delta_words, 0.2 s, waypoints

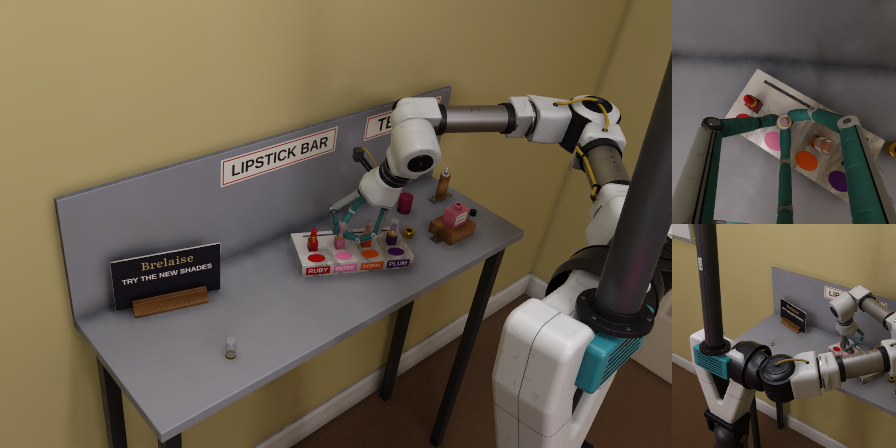R 104 781 1119, -35 89 30, 91 25 32, 13, tips 0 -14 198, 16 2 199, -7 6 195. Base. Camera 858, 6 56 82, 99 -11 0

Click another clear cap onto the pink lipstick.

R down 14 away 1 tipright 1 open 13t500526489i462485482m526483487 B500500500
